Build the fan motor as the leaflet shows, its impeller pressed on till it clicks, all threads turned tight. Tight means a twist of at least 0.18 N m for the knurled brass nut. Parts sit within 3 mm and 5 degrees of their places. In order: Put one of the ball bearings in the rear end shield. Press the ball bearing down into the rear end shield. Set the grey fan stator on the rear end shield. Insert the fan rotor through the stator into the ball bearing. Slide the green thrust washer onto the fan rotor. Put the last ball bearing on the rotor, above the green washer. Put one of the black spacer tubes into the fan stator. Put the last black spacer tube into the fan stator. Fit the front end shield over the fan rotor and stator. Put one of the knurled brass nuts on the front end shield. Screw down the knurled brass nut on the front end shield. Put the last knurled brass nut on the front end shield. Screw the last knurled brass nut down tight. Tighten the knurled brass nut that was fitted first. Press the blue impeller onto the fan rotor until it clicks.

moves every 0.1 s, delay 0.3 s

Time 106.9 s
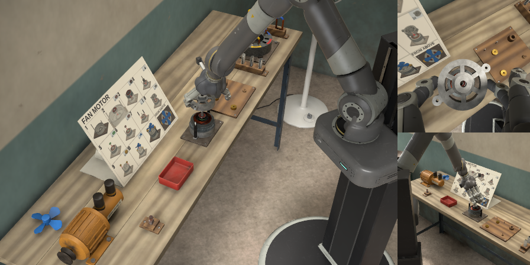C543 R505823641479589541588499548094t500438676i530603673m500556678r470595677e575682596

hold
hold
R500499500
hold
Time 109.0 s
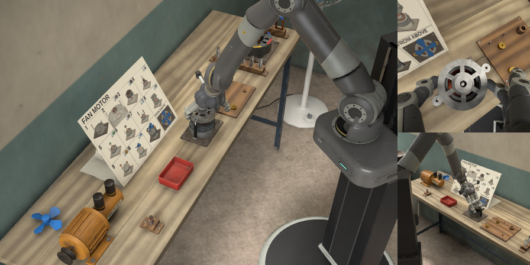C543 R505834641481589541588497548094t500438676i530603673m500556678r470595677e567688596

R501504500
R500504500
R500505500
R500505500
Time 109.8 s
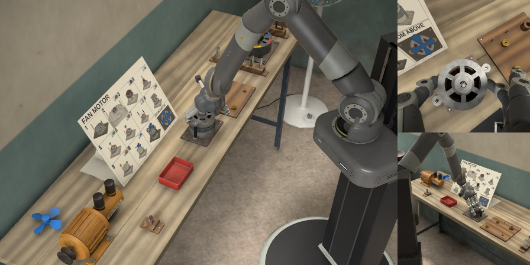C543 R504839641481589542588497548094t500438676i530603673m500556678r470595677e563691596

R500502500t500511500i500504497m500484499
R500501500t500504500i500502499m500494500
Rt500499500i500501500m500501500
R501500500t500498500m500502500
Rt500498500
R500499500i500499500
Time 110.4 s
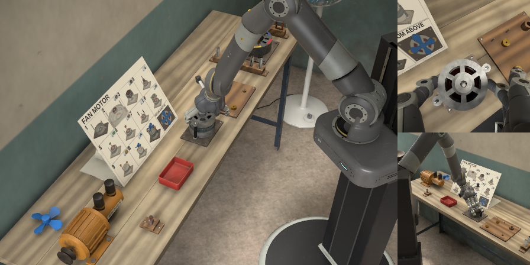C543 R504839641480589542588497548096t500438676i530602674m500557678r470595677e563691596

Rt500497500i500502499m500502500r500504498
Rt500497501i500503498
Ri500505497m500503500r500505498
Rt500496500i500510493m500507500r500515491
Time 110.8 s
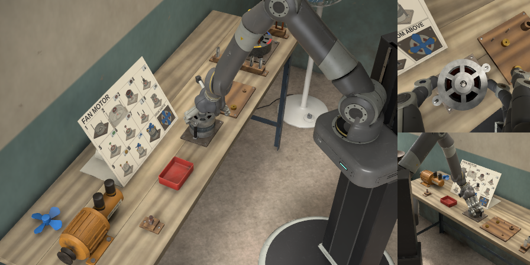C543 R504839641481589542588497548100t500436676i530603673m500559678r470595676e563691596

R500498500i500516488m500507500r500516490
R500490500t500498499i500514490r500519487
R501480500t500500499i500507494r500514490
R501466501i500505496r500510492
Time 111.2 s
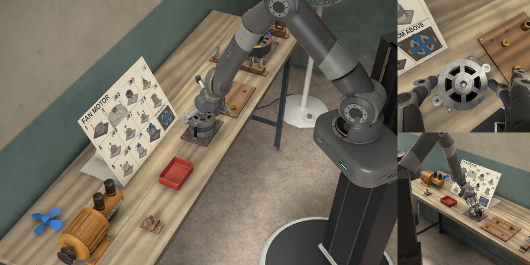C543 R504839641481589542588497548108t500432677i530608670m500563678r470605671e563691596

R503458503499500499500t500501500i500506494r500506495
R511467511495500497500i500508494
R520481520492500496500r500502498
R525491527490500495500t500507500m500493500
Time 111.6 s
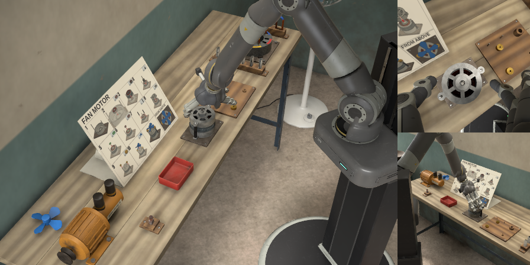C543 R505827641481589542588497548112t500431676i530618663m500567678r470621660e569686595

R527497529489499494500t500512500m500488500r500501499e527503534
R529502530488499494500m500488500
R531504533487499494500t500508500m500488500
R535505536486499493500t500505500m500488500
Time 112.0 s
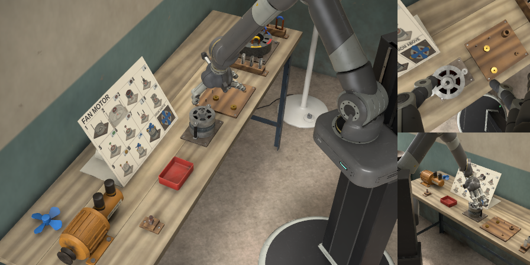C543 R515820651488595529587496549102t500436676i530624657m500561678r470624657e586681607

R535509536486499493500t500504500m500488500
R533516534487500494500t500506500m500488500
R523529524491500495500t500508500m500488500
R511542512t500511500m500488500
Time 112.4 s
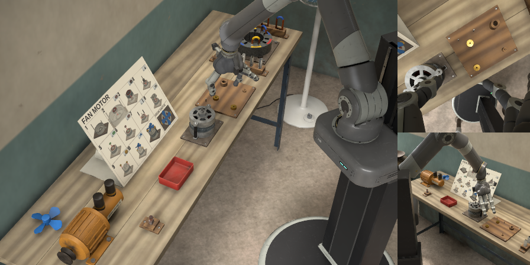C543 R530822666497600510586497551080t500444676i530624657m500547678r470625656e598689624

R503542502499500499500t500511500m500489500
R500531499t500512500m500495500
R500517500t500512500m500496500
R500506500t500512500
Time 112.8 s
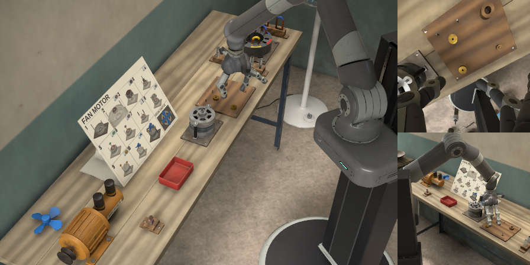C543 R537838673502600500586498551057t500453676i530624657m500533678r470625656e598701636

R499501499t500502499i500499501m500493498r500499501
Rt500504500i500501500m500499500r500500501
Rt500504499i500500501m500496499r500499501
R499497501502500501500t500504500i500501500m500503501r500501500
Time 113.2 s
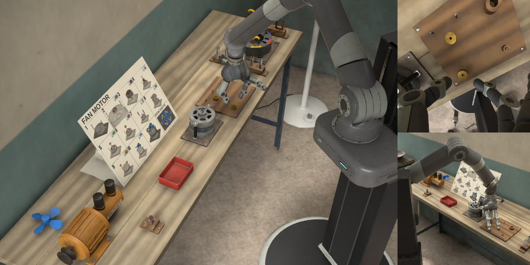C543 R536842673502600500586498551041t500465676i530624657m500529678r470625657e597704637

R498492502504499503500t500503499i500499501m500496499r500499501
R495486504507498505500t500501500i500501499m500503500r500500499
R492480507511498507500m500502500
R490476508513498509500m500503501r500503497
